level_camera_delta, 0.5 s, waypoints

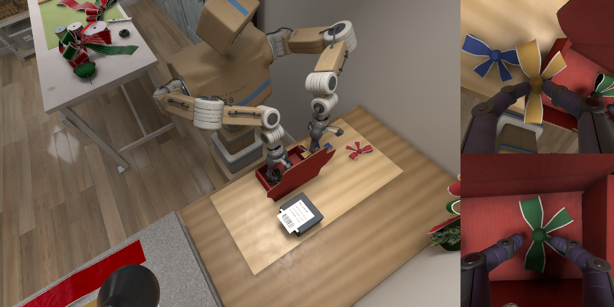R 110 888 413, 17 95 -26, -90 5 -43, 32, tips 0 -25 146, 0 24 147. L 251 829 503, 1 99 -15, -48 -12 -87, 11, tips 0 13 146, 0 -15 146. Base. Camera 1827, -10 85 52, 99 12 0

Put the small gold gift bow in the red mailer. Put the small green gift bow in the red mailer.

R495424498515537483501t500500500i500501500 L490500494500496500489t500492497i500511496 B500500500
